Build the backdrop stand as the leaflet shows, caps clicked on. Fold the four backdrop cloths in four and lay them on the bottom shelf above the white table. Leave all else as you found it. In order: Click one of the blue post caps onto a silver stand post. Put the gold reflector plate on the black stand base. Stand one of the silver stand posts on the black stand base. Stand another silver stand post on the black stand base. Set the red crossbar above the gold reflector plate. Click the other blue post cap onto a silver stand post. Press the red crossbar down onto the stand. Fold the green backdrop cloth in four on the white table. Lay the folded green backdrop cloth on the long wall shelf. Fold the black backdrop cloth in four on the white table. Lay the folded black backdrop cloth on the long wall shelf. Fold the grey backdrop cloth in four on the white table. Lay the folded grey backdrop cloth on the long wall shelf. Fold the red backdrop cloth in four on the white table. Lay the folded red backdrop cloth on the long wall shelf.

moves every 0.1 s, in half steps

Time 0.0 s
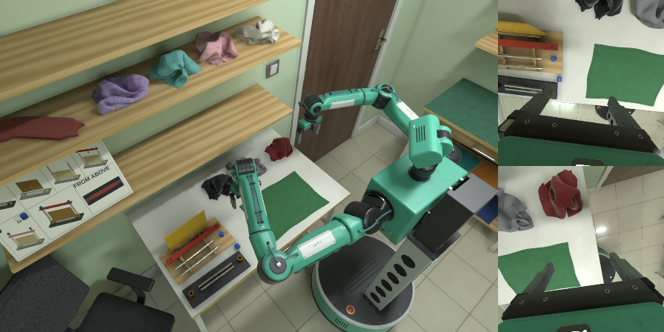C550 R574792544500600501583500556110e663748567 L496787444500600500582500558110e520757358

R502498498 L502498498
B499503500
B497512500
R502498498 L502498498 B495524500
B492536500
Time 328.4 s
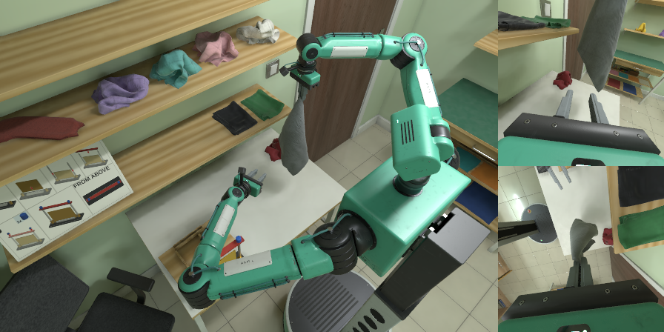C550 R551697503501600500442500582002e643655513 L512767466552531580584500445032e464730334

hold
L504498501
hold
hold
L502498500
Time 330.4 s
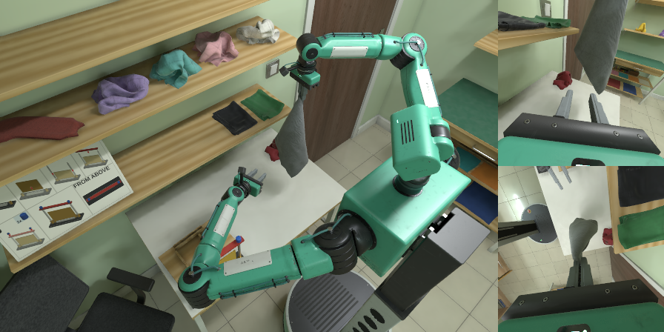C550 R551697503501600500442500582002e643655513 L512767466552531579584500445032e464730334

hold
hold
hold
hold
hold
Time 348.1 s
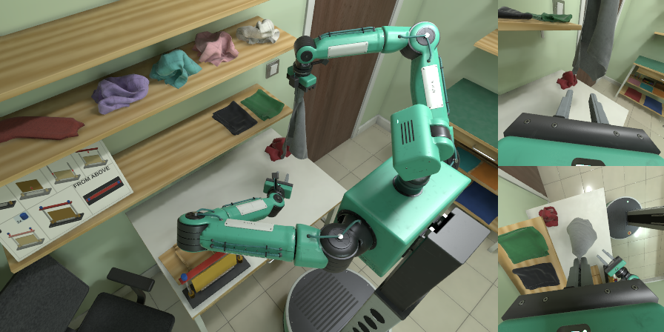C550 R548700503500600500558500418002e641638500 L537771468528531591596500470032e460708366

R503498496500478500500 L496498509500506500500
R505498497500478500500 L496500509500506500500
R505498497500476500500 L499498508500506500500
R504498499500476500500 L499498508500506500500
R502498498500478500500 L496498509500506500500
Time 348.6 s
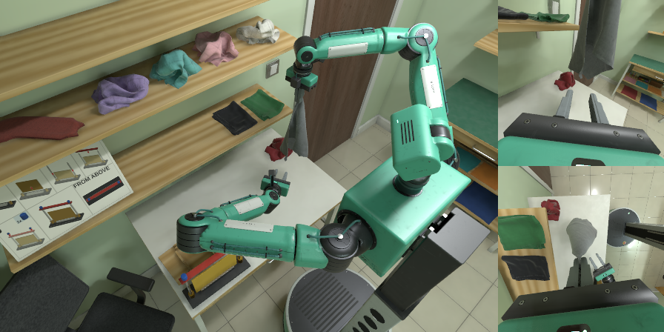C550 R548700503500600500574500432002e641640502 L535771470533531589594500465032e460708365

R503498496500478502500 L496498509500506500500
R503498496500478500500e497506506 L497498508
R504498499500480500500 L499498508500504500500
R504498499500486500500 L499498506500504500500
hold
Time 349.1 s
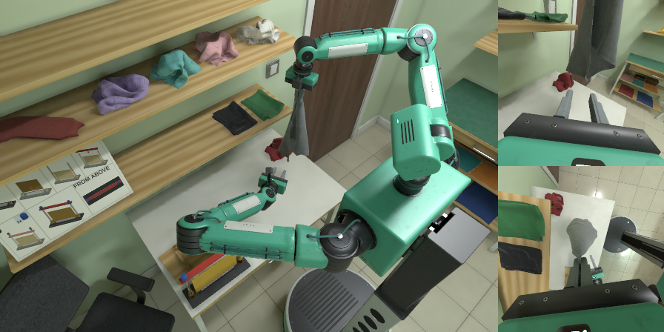C550 R548700503500600500584500446002e642641504 L534771473537531588592500461032e460709364

hold
hold
hold
hold
hold
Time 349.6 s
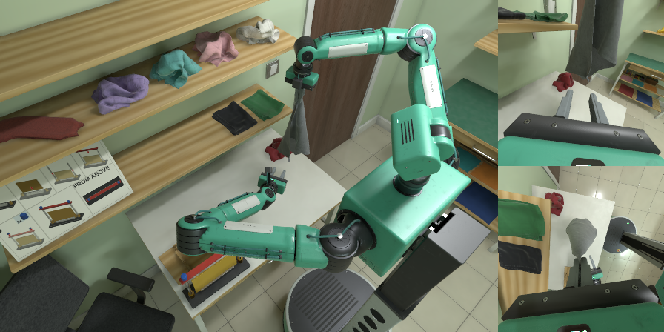C550 R548700503500600500584500446002e642641504 L534771473537531588592500461032e460709364

hold
hold
hold
hold
hold
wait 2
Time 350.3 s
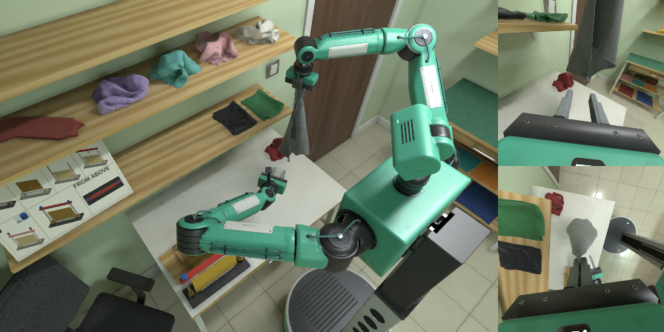C550 R548700503500600500584500446002e642641504 L534771473537531588592500461032e460709364

hold
hold
hold
hold
hold
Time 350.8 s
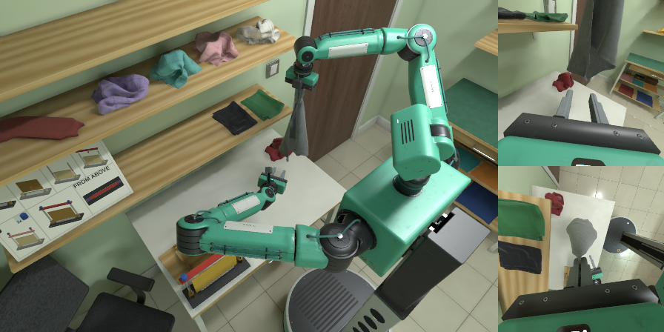C550 R548700503500600500584500446002e642641504 L534771473537531588592500461032e460709364

hold
hold
hold
hold
hold
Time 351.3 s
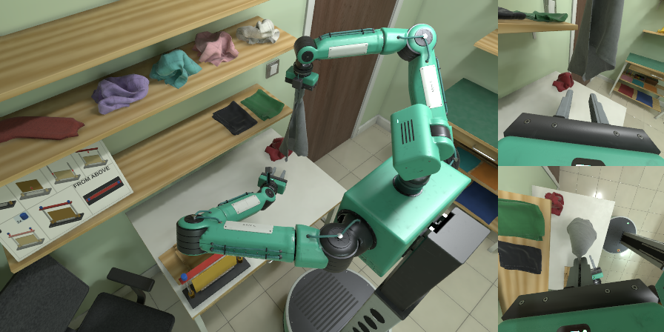C550 R548700503500600500584500446002e642641504 L534771473537531588592500461032e460709364

L508496510500502502500
L516494521498506502500
L524494535498510502500
L529494542498512502500
L529498544496512501500
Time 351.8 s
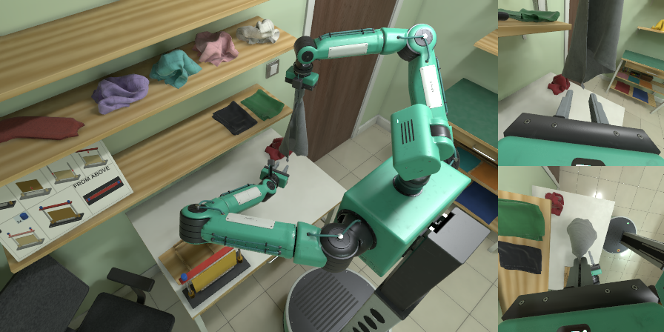C550 R548700503500600500584500446002e642641504 L538771480543533584589500454032e461707372

L525500541498508502500
L524504537500504502500
L523506533
L521508530
L521510530
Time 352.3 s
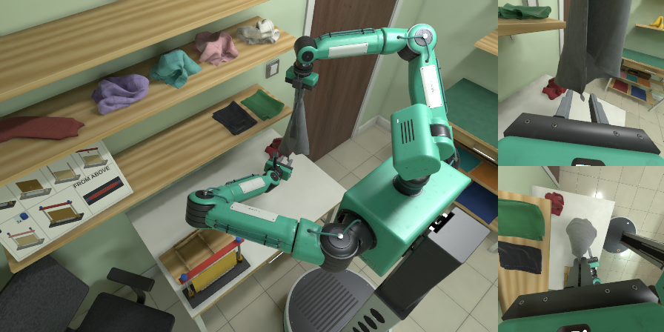C550 R548700503500600500584500446002e642641504 L544773490545534582588500452032e465707384

L516510525
L513506517
L507502507
hold
hold
hold
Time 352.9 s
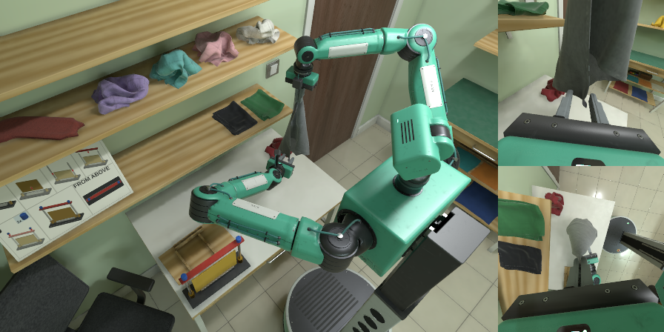C550 R549700503500600500584500446002e642641504 L546774493545534582588500452032e467708389

hold
hold
L500498498
hold
hold
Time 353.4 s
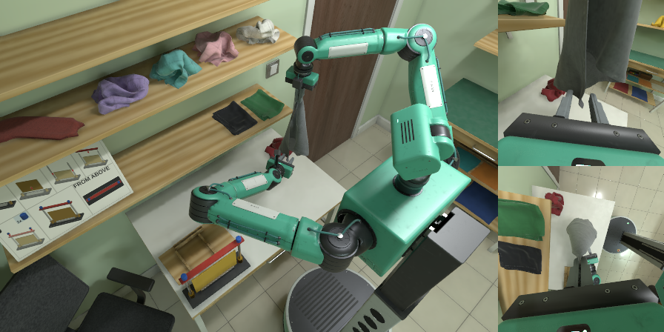C550 R549700503500600500584500446002e642641504 L546774493545534582588500452032e467708389

hold
L502498498500500500468
hold
hold
hold
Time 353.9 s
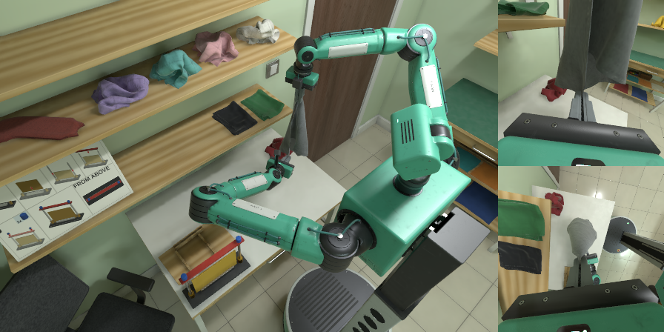C550 R548700503500600500584500446002e642641504 L546774493545534582588500452002e467708389

hold
hold
hold
hold
hold
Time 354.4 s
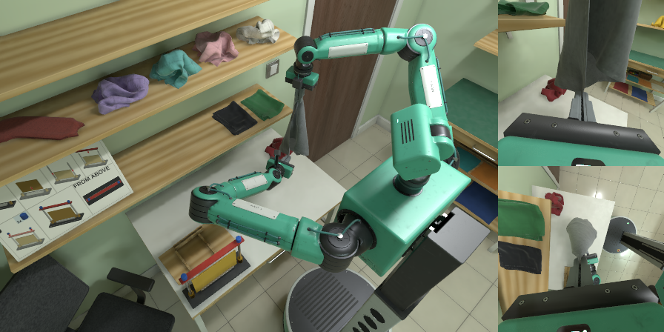C550 R548700503500600500584500446002e642641504 L546774493545534582588500452002e467708389

hold
hold
hold
R506504499500486500500 L494498491498502502500
R510510500500474500500 L484496485495504503500
R512514502500468500500 L479496484493506505500
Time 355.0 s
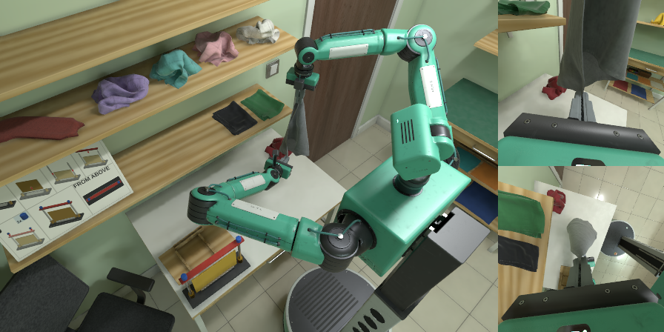C550 R549701503500600500590500457002e642643505 L543774492546536581587500450002e466707387

R512514502500468500500e504514511 L481498484493508505500
R512514502500468500500 L481496484493508503500
R512514500500468500500 L481496484493506503500
R514516501500468500500 L482496485491508504500
R514516503500468500500 L484496485491508504500
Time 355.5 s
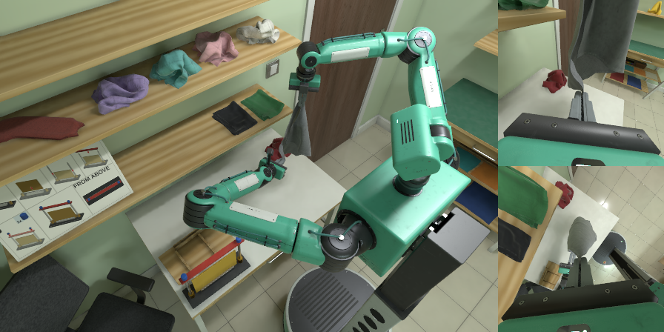C550 R552706504500600500599500485002e645647508 L538774488550544575583500444002e464703382

R515516505500470500500 L484494485491508504500
R516516503500470500500 L484494485493508505500
R514518501500468500500e508516512 L482494485493508505500
R514518503500468502500e508516512 L482494485491506504500
R514518503500468500500 L484494487491506506500
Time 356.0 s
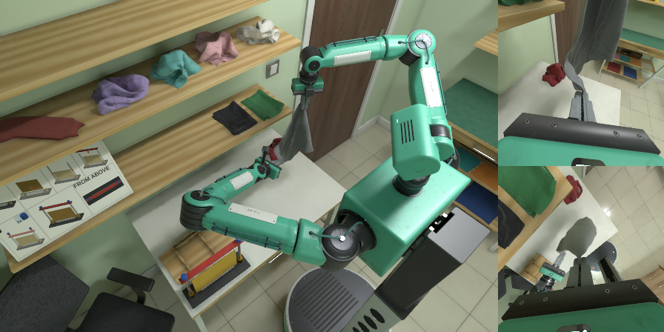C550 R555711506500600500599500513002e648651512 L533773484553551568579499439002e463698378

R516518503500470500500 L486494487491508506500
R516518503500470500500 L488494488491508506500
R515520505500468500500 L486494487491506506500e499486494
R516520503500468500500 L486494485490506508500e501488496
R518522503500468500500 L486494485490506508500
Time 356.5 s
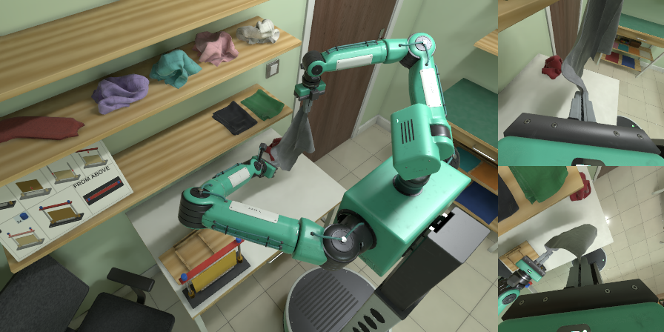C550 R559716507500600500592500540002e651656515 L529772481553560560576499435002e463693376

R518522503500468500500 L486492485490508508500
R519522506500470500500 L486490485490508508500
R519524506500470500500e512518510 L486490485490506508500
R520524504500468500500e513516508 L488492486490506508500
R520524504500468500500e512520510 L488490488490506510500e502486500
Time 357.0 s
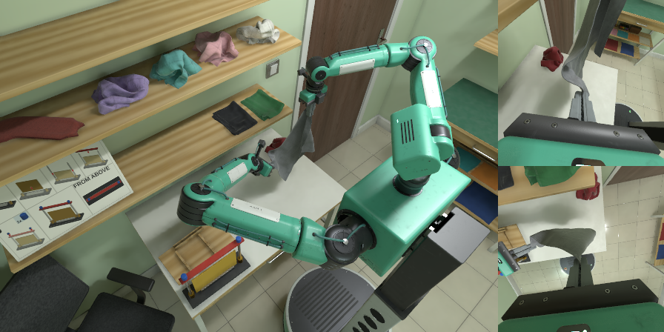C550 R563722509500600500578500562002e655661518 L526770478552568552572498431002e464686375

R521526506500468500500e514524513 L488490486490506510500e502490498
R519528506500468500500e512524510 L488488488490506510500e502490500
R519528506500470500500e512524510 L490490488490506510500e504490501
R520526504500470500500e512522510 L490488488490506510500e504488503
R520526504500468500500e513522508 L490488486490504510500e503486505
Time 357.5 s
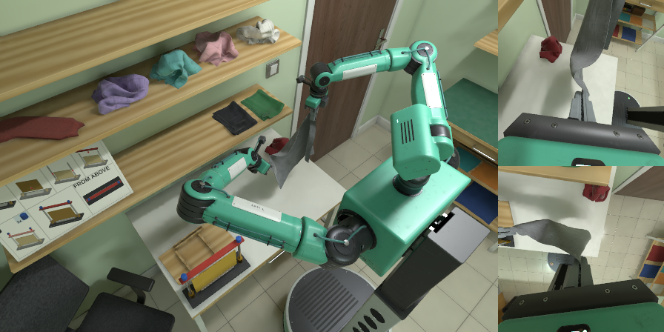C550 R568730511500600500555500583002e660666520 L522768475547578542568498427002e465682375

R519526506500468500500e513522508 L492490486490504512500e507484507
R518526503500470500500e511522508 L494490487490506512500e508480512
R516526503500470500500e509520508 L494490489490506512500e508482514
R516526503500468500500e509520508 L494490489490506512500e508486514
R516526501500468500500e509520506 L494492489488506512500e508490514
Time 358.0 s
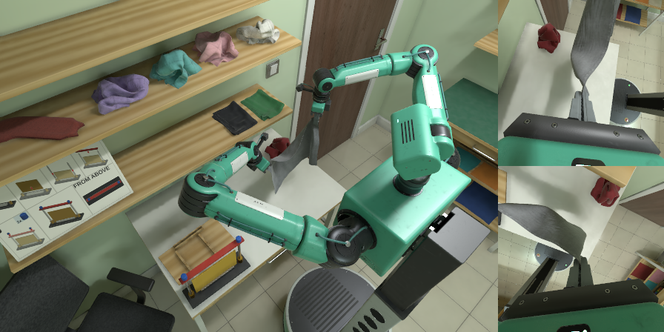C550 R572738512500600500530500596002e663671522 L519766472540586532565499424002e467677376

R514524501500468500500e509520506 L494492489488504512500e507492516
R514524501500468500500e507520505 L496492491489504514500e507492516
R514522501500470502500e507518505 L496490491489504514500e507492516
R514524501500470500500 L496492489489504514500e507492516
R512524500500468500500 L496492489489504514500e509492518
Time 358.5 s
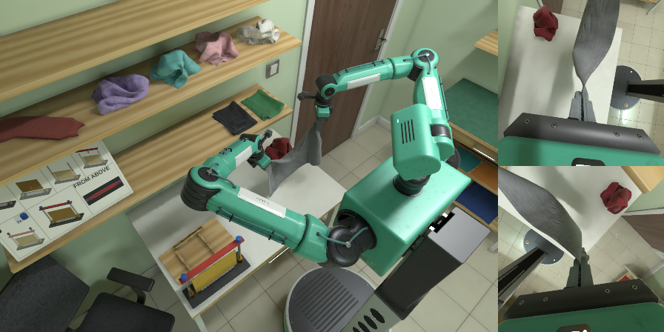C550 R576745513501600500502500600002e666676523 L518764470529593522562499422002e469673379

R512524500500468500500 L496492489489504514500
R512524500500470500500 L496492491489504514500
R512524500500470500500 L497492491489504516500
R512524500500468500500 L497492491489504516500
R513524498500468502500 L497492491489504516500
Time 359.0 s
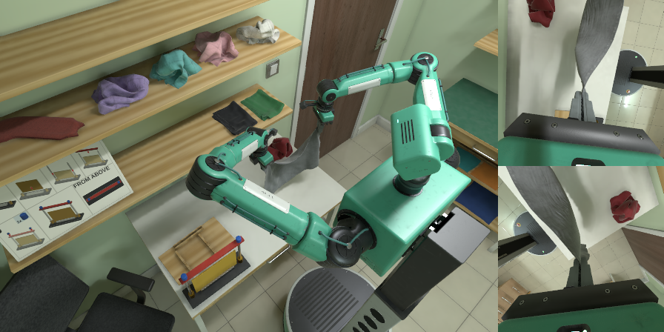C550 R578752514501600500473500596002e669681525 L517763468517598511560499420002e473668385

R513524498500468502500 L498492489489502516500e512492523
R511524498500468500500 L500492490489502516500e507502519
R511524498500468500500 L499492492491504517500
R509524497500470500500 L497494491491504517500
R509522497500472500500e500508502 L499492492491502515500
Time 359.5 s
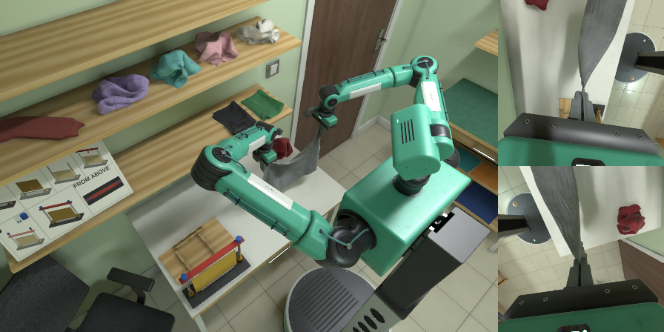C550 R581759514500600499448501585002e671685525 L516761466502600502558500418002e477665390

R507514497500482500500 L501494494494502509500
hold
hold
hold
hold
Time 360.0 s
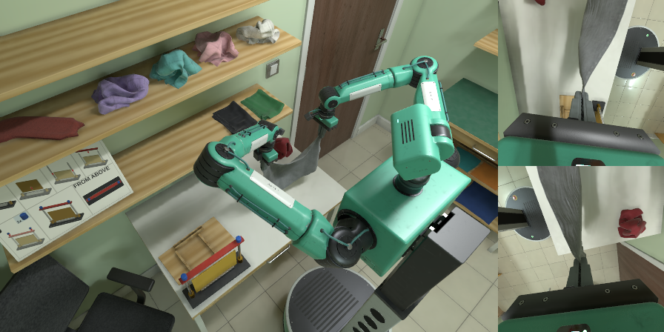C550 R581760514500600500443501582002e671685525 L516761466500600500557500418002e478663392

hold
R501498496 L501500496
R499498496
hold
hold
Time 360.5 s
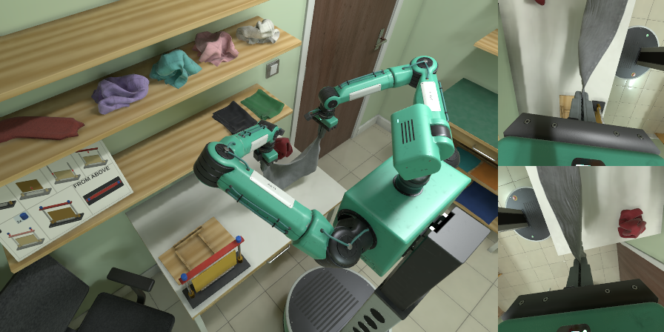C550 R581760514500600500443501582002e671685525 L516761466500600500557500418002e478663392

hold
hold
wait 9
R508508487 L507508485
R519520475 L515522472
R531536461 L524538456e483532495
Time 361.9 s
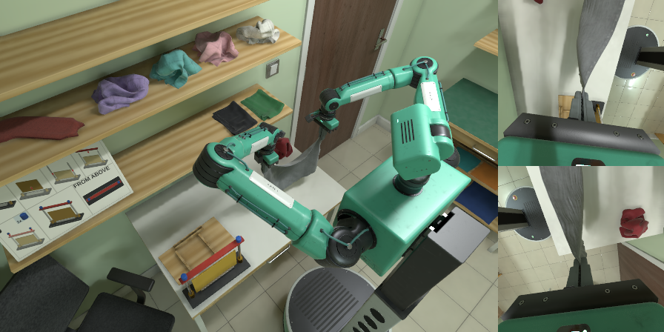C550 R583762512500600500443501582002e672686525 L517763463500600500557500418002e478664391

R540544450500498500500 L532548447e477542494
R542550447 L533552441
R540552446 L531554441e482540497
R535552453 L530556448e478556498
R529552463 L524554460e485550505
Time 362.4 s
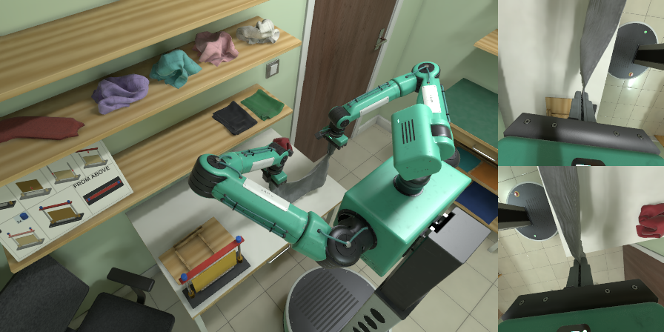C550 R593776499500600500443500582002e677692526 L525777450499600501557501418002e472674389

R519552475 L513554474e494540513
R511554486 L507554483e494548513
R501550496 L503550494e487562506
R493544507 L495544507e492556509
R484536523 L482536523
